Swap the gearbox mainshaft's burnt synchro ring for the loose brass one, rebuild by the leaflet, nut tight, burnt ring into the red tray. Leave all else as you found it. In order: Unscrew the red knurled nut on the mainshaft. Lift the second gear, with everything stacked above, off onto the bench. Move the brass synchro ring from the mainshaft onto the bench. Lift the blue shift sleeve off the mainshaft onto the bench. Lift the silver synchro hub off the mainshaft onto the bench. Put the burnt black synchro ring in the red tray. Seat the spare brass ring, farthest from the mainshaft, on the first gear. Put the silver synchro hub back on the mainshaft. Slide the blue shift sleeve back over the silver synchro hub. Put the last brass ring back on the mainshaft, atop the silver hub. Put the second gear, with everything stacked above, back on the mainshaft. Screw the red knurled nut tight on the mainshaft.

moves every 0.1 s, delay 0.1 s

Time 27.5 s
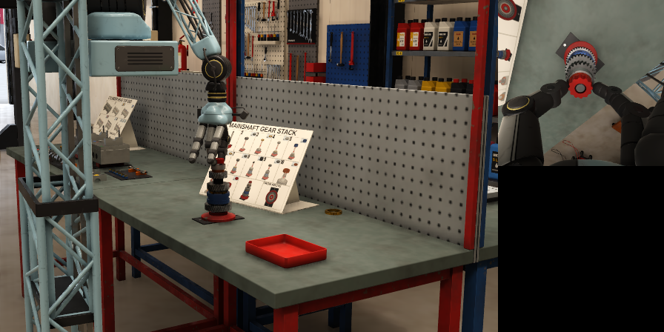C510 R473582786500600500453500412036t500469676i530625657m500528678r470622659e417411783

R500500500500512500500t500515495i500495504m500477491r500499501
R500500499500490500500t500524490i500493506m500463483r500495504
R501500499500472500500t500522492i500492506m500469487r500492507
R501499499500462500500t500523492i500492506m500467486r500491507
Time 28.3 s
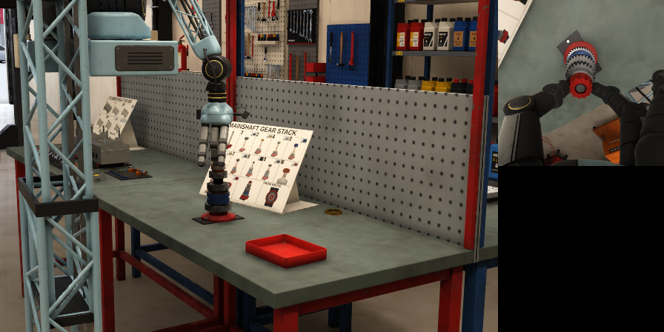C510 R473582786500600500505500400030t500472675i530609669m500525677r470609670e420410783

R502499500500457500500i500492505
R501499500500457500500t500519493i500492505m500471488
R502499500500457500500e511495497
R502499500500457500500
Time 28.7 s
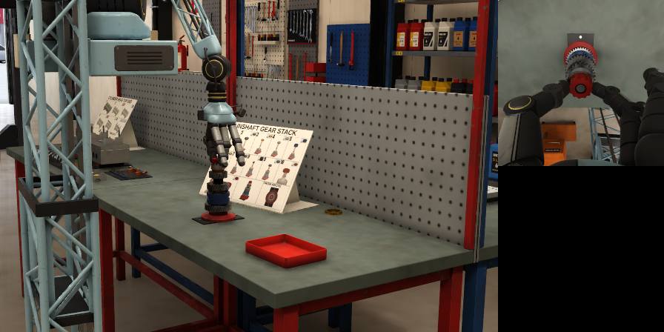C510 R473581785501600500563500422030t500472675i530600675m500525677r470606672e424408782

R501499501500457500500t500519494i500499500m500472489
R501499501500458500500e514494495
R502499501500457501500
R501500501500456501500t500518494i500498501m500473489e514495496
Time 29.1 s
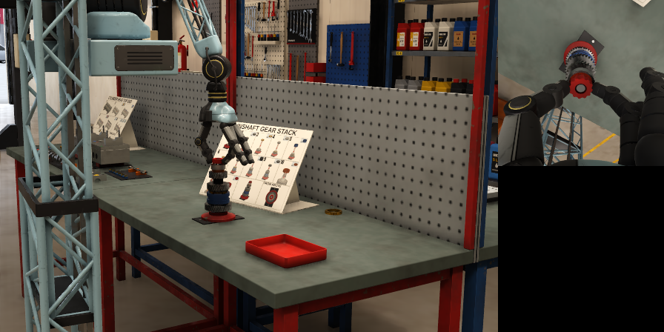C510 R474581785501600500594499466030t500472675i530598675m500525677r470606672e428406780

R501500502500456500500t500517494i500497501m500474490
R500499502500455500500
R500499502500454500500
R500500502500453501500e522493492
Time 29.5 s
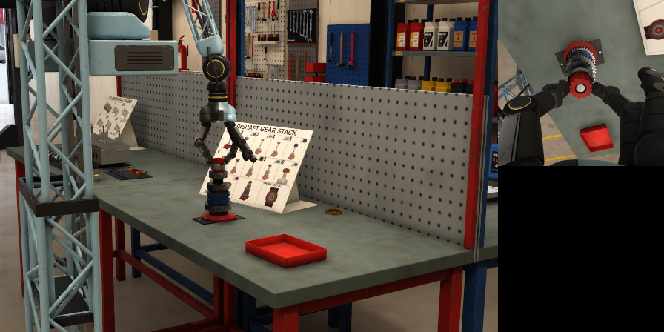C510 R474581785501600500593499537030t500471675i530595676m500525677r470606672e438403777

R500500502500451501500
R499500502500449501500
R499500502500447501500
R498500501500446501500m500475491
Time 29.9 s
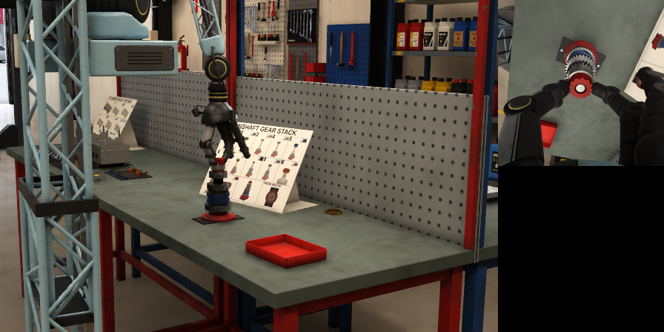C510 R474581786501600500545500589030t500471675i530595676m500525677r470606672e449400773

R498500501500446500500
R498500501500447500500
R498500501499447501500e509499496
R498500500499451501500t500509498m500486496r500501499
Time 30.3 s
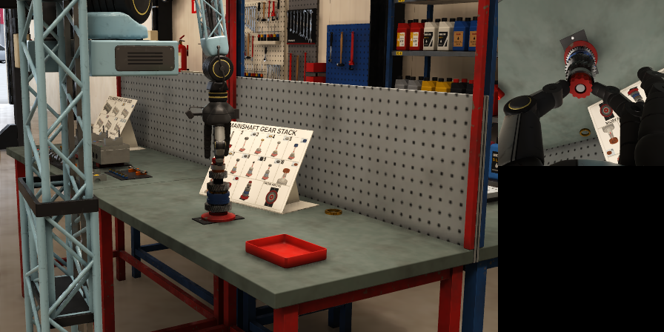C510 R474581786501600500469500595030t500471675i530595676m500525677r470606672e456399770

R497500500500461500500t500501500m500498500r500501500
R498500500500480500500t500499500m500501500r500501500
R499500499500504500500
R499500499500526500500m500501500
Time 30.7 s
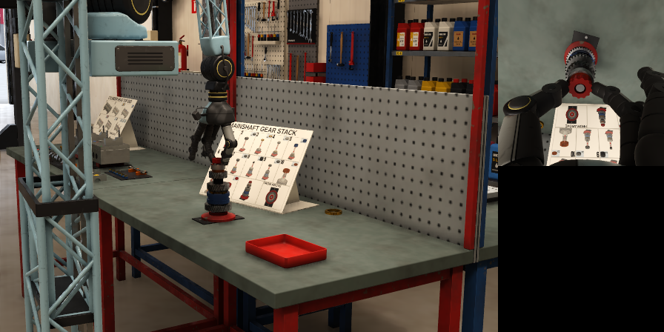C510 R474581786501600500431500572034t500469676i530595676m500527678r470606671e458399769

R499500500500542500500t500500499
R500500500500551500500t500497500m500504500e483502508
R500500500500553500500t500497500m500503500
R501500500500553500500t500497500
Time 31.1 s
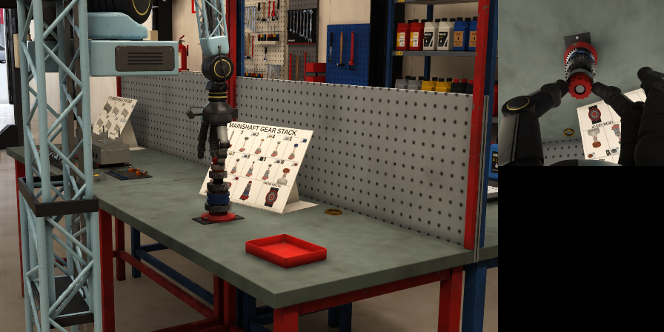C510 R474581786500600500486500599038t500467676i530595676m500529678r470605672e452399771

R501500499500553500500t500499500i500510495m500502500r500507495e477504510
R501500499500553499500i500517491m500502500r500512492
R500500499500552499500i500517490m500502500r500509494e472506511
R499500499501550500500i500516489r500513490e474507510
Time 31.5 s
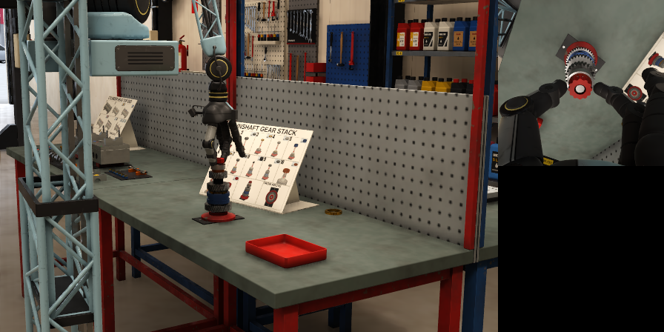C510 R474581786500600500551500586042t500466676i530604672m500531678r470609670e445401775

R500499499501548500500i500514490
R500500499500547500500i500510492r500509492
R500500499500545500500i500506495
R500500499500544499500e481507506
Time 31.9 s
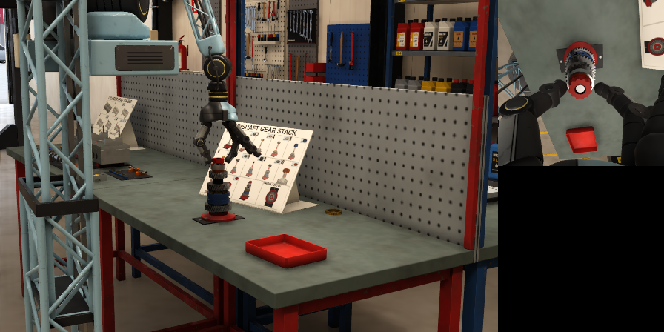C510 R474581786500600500597500522043t500466676i530622659m500532678r470622659e433404779

R500499499500544499500
R499500499500543500500e482507505
R500500500500543500500
R500500500500542500500
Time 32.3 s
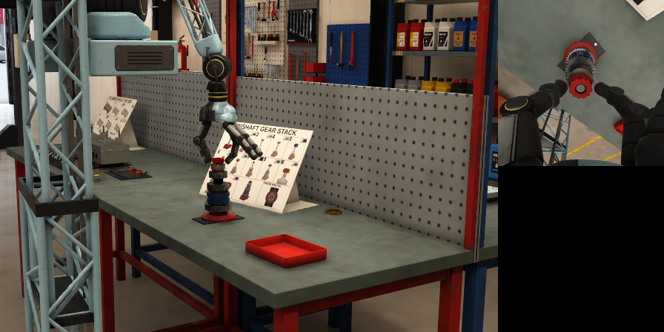C510 R474581786500600500592500460043t500466676i530625657m500532678r470624657e426407781

R499499500500542500500e488504503
R499500499500542499500
R500500500500543499500
R500500500500543500500e490505503
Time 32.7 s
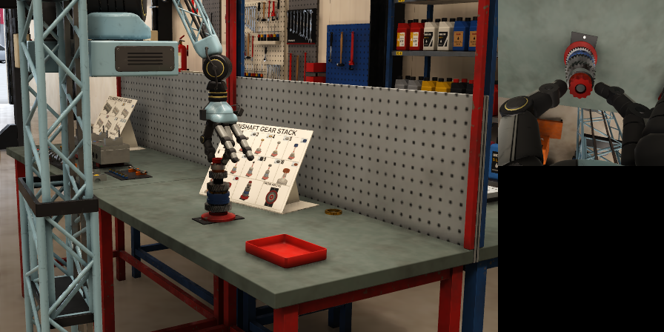C510 R473581786501600500551500414043t500466676i530625657m500532678r470624657e421409782

R500500500500543500500
R499500500500542500500
R499500501500542499500t500503500m500497500e492504502
R500500500500542499500t500505500m500495500e491504502
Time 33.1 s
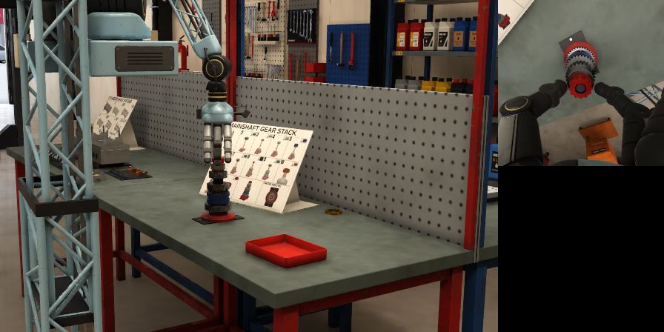C510 R473581786500600500491500400043t500466676i530625657m500532678r470624657e418411783

R500500500501541500500e492505502
R500500500501536500500t500504500m500496500
R500500500500527500500t500503499i500499501m500495499r500499501
R501500500500515500500t500515495i500495504m500478492r500495505
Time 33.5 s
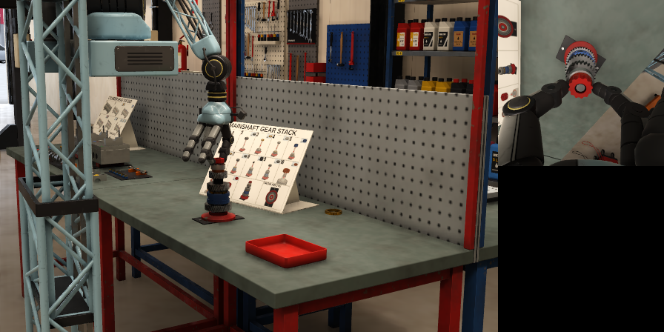C510 R473581786500600500439501421034t500470676i530625657m500527678r470624657e415412784

R500500499t500525490i500493506m500463483r500493506
Rt500526490i500492506m500462482r500492506
Rt500526490i500492506m500463483r500492506
R500499499500497500500t500524491i500492506m500466485r500492506
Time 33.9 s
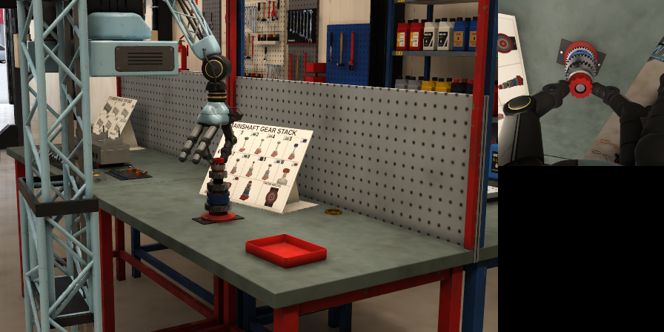C510 R473581786500600500433500426030t500471675i530618662m500525677r470617663e416412784

R501499499500488500500t500523492i500492505m500468486r500492505
R501499498500477500500t500522492i500492505m500469487r500492505e500499500
R501499498500467500500i500492505r500492505
R501499498500460500500t500521493i500492505m500470488r500492505
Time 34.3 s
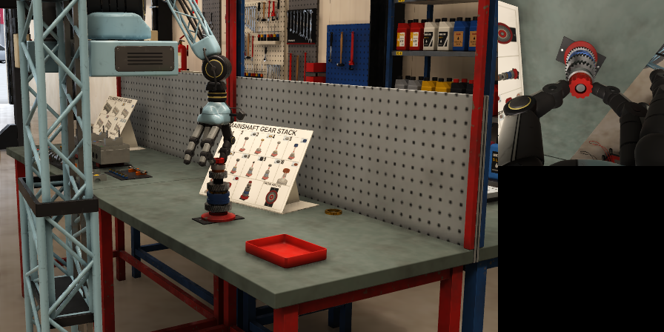C510 R473581786500600500451500413030t500471675i530607670m500525677r470607670e416412784

R501499498500457500500t500520493i500492505m500471488r500492504e507495498
R501499499500457500500i500494503r500496502
R501499499500457500500m500472488r500497501
R502499499500457500500m500472489r500497501e508495498
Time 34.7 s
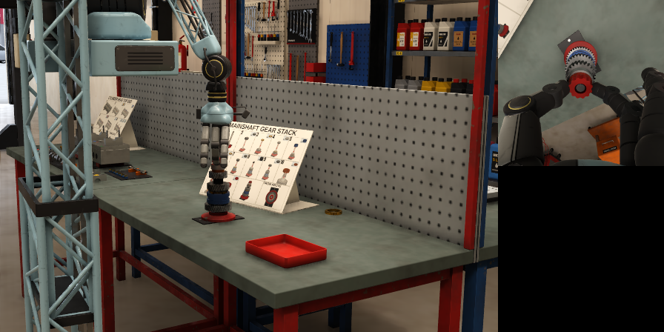C510 R473581786500600500511500401030t500471675i530598675m500525677r470599675e420410783

R502499499500457500500t500519494i500497501r500497501
R502499500500457500500
R502499500500457500500e510495497
R502499500500457500500
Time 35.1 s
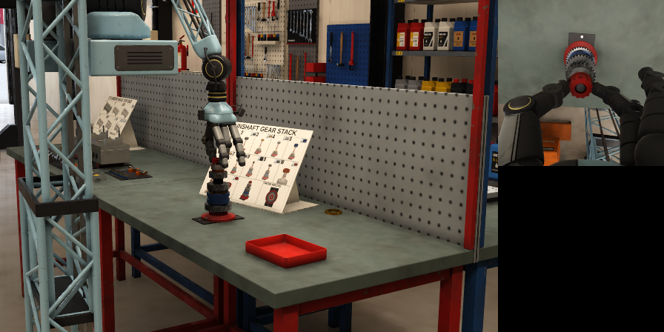C510 R474581785500600500567500426030t500471675i530595676m500525677r470595676e424408782

R502499501500457500500m500473490r500499500e511494496
R502499501500457500500t500518494m500474490
R501499501500457500500e512494496
R501499501500456500500t500517494m500475490
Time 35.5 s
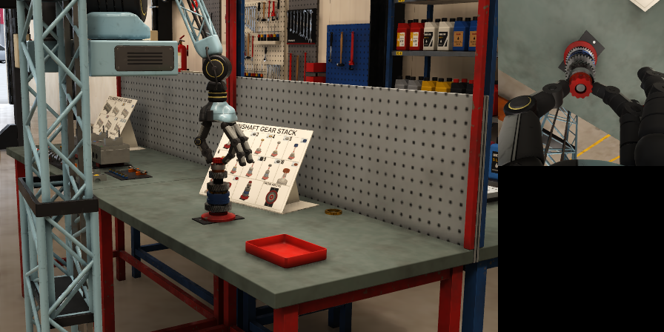C510 R474581785501600500598499480031t500471675i530595676m500525677r470594676e429406780

R501499502500455500500t500517495m500476491
R501499502500455501500e517494494
R500499502500454501500
R500499502500453500500t500516495m500477492
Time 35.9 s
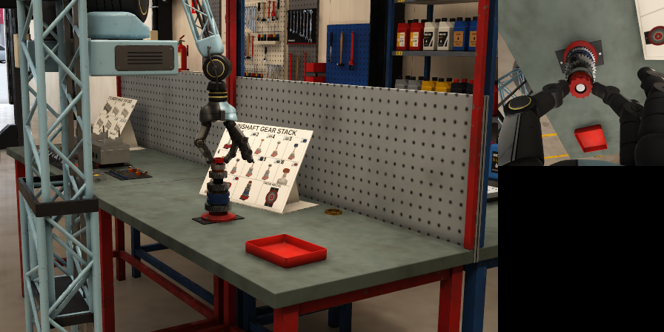C510 R474581785500600500590500543031t500471675i530595676m500525677r470594676e436403778

R500500502500452500500m500478492
R499500502500450501500t500515495m500479492e521494492
R498499502500448501500
R498500502500446500500t500514496
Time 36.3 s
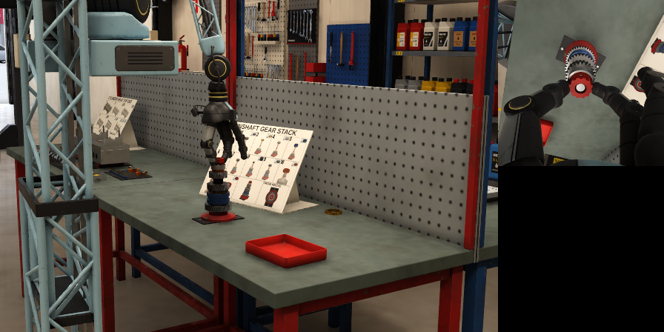C510 R474581786501600500539500592031t500471675i530595676m500525677r470594676e446400774

R498500501500446501500
R498499501499446501500
R497500500499447500500t500513496m500481494
R497500500500455500500t500506498m500491497
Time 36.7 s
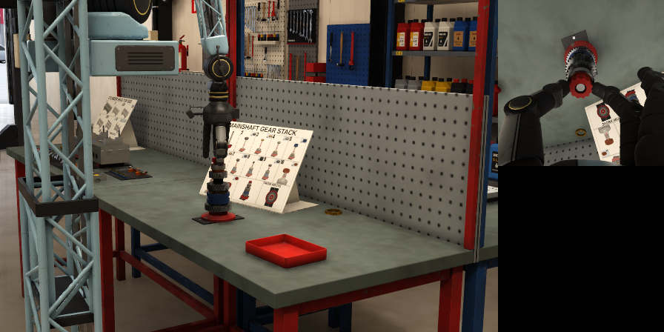C510 R474581786501600500463500593031t500471676i530595676m500525677r470594676e455399770

R498500499500466501500t500501500m500501500
R498500499500487501500t500499500
R498500499500510500500
R499500500500531500500t500499500m500500499
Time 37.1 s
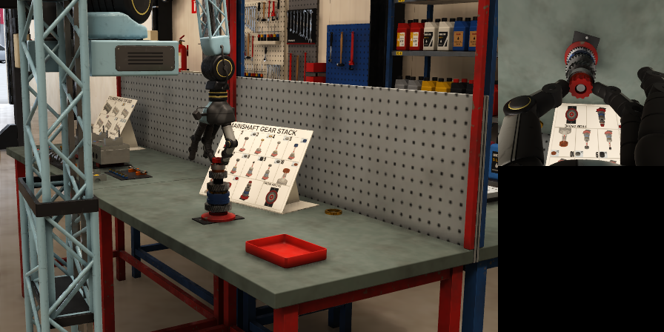C510 R474581786500600500431500572034t500470676i530595676m500527678r470594676e458398769

R500500500500546500500t500499500i500502499m500502500r500502499e484502507
R501500500500553500500t500496499m500505500
R501500500500554500500m500504500
R500499499500553500500i500506497r500506497e476504510
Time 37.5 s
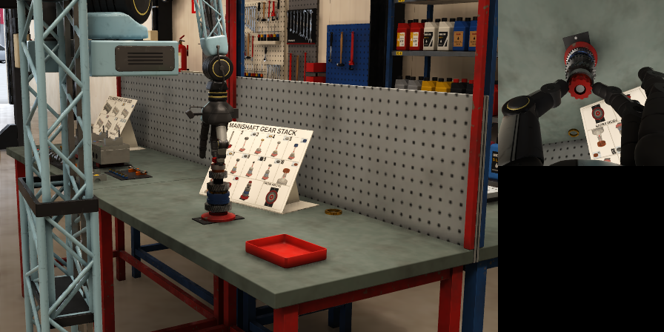C510 R474581786500600500492500600040t500467676i530596676m500530677r470596675e451399772

R501500499500553500500t500499500i500515492r500517491
R500500499500551499500i500520488m500501501r500520489e472506511
R500500499500550499500i500518488r500515490e473507510
R500499499500548500500i500513490r500512491e474507509
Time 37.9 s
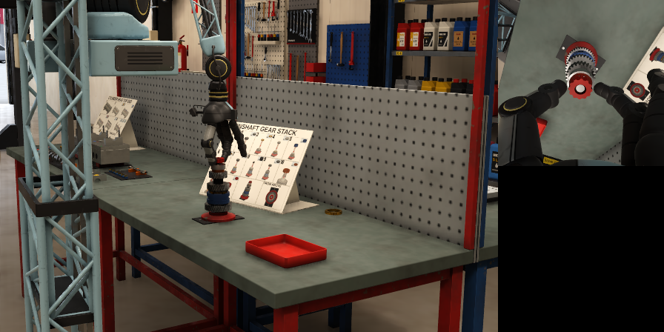C510 R474581786500600500563500578044t500465675i530613666m500532678r470614666e439402776

R500500499501547500500i500508493r500509493
R500500499500546499500i500505496e480507507
R500500499500545499500r500502498e477508508
R499500500500544500500i500501499
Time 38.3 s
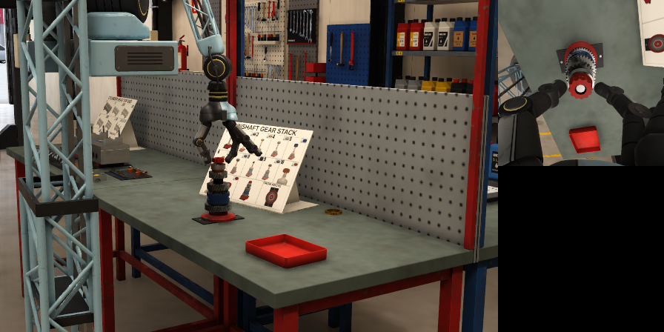C510 R474581786500600500598500519044t500465675i530624657m500532678r470624657e430405780

R499500500500543500500r500501499e484507505
R501500499500543500500r500504496
R500500499500543499500i500504497r500504496e487504503
R499499500500543499500i500503497e487505503
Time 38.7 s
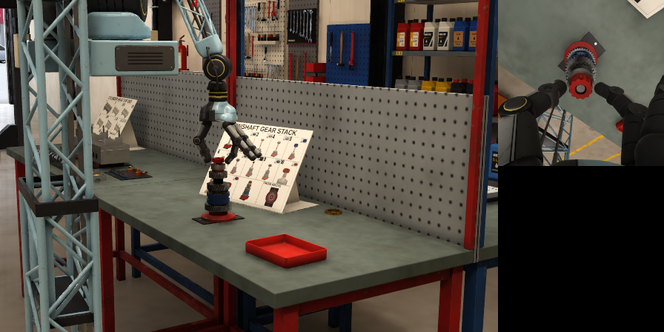C510 R474581785500600500590500457044t500465675i530621660m500532678r470622659e425407781

R499499500501542500500i500503497r500504496e487505503
R500500500501542500500i500501499
R500501499500542500500
R500500500500543500500e490505503
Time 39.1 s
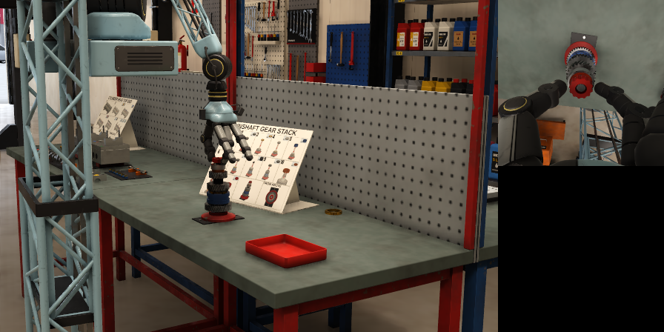C510 R474581786500600500548500412044t500465675i530625657m500532678r470622659e420409782

R499500500500543500500
R499500500500542499500m500498500r500503497
R500499500500542499500t500503501m500495500e491505502
R500499500500543500500t500504501m500494500
